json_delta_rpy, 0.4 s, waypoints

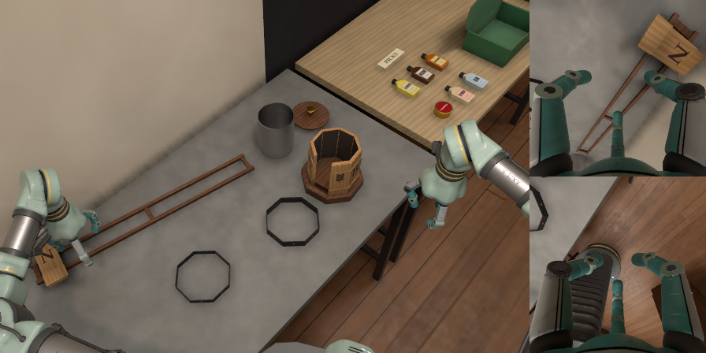R 575 -146 210, 2 5 -100, -30 -95 -5, 47, tips 0 -31 146, 27 16 147, -27 16 147. L 347 640 117, -1 -2 -100, -30 95 -2, 84, tips 0 50 147, 44 -25 147, -44 -25 147. Base. Camera -85 36 1131, 58 17 -80, 25 -97 -3

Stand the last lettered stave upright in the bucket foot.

{"right": {"position": {"x": -0.1, "y": 0.2, "z": 0.1}, "thumb": {"thumb_x": 0.0, "thumb_y": -0.1, "thumb_z": 0.0}, "index": {"index_x": -0.3, "index_y": 0.1, "index_z": -0.1}, "middle": {"middle_x": 0.4, "middle_y": 0.0, "middle_z": -0.1}}, "left": {"position": {"x": -17.6, "y": 96.3, "z": -39.8}, "rotation": {"roll": 0.5, "pitch": 0.5, "yaw": 29.8}, "grip": 0.60, "thumb": {"thumb_x": 0.0, "thumb_y": -0.2, "thumb_z": 0.0}, "index": {"index_x": 0.4, "index_y": -0.1, "index_z": 0.0}, "middle": {"middle_x": -0.4, "middle_y": -0.4, "middle_z": -0.1}}, "base": {"forward": -0.1, "left": 0.0, "turn_left": 0.0}}
